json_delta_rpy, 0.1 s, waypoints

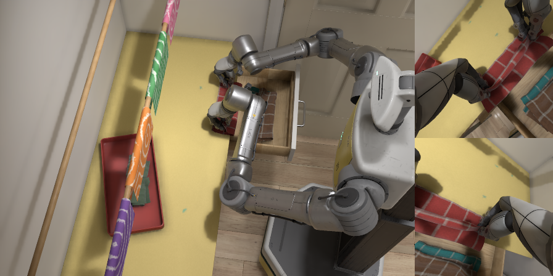R 560 -351 790, -29 1 -96, 96 -5 -29, 0, tips 17 44 134, 24 58 137, 7 58 135, -11 54 131. L 530 -168 793, -29 5 -96, -94 15 29, 0, tips 17 -42 135, 23 -58 137, 6 -57 136, -12 -54 131. Base. Camera 349 768 2441, 12 -46 -88, -97 -26 0

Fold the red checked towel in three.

{"right": {"position": {"x": 7.3, "y": -0.8, "z": 0.2}, "rotation": {"roll": 0.1, "pitch": -4.1, "yaw": -0.2}, "grip": 0.40, "thumb": {"thumb_x": -4.0, "thumb_y": -24.6, "thumb_z": -0.1}, "index": {"index_x": 0.4, "index_y": 23.3, "index_z": -1.6}, "middle": {"middle_x": -1.0, "middle_y": 21.0, "middle_z": 0.0}, "ring": {"ring_x": 0.0, "ring_y": 21.8, "ring_z": 0.6}}, "left": {"position": {"x": 7.0, "y": 0.1, "z": -1.4}, "rotation": {"roll": -0.5, "pitch": -4.6, "yaw": 0.0}, "grip": 0.39, "thumb": {"thumb_x": -3.9, "thumb_y": 23.0, "thumb_z": -1.2}, "index": {"index_x": 0.9, "index_y": -23.1, "index_z": -1.4}, "middle": {"middle_x": 0.5, "middle_y": -20.8, "middle_z": -1.4}, "ring": {"ring_x": 0.0, "ring_y": -23.0, "ring_z": 0.0}}, "base": {"forward": 0.4, "left": -0.2, "turn_left": 0.0}}
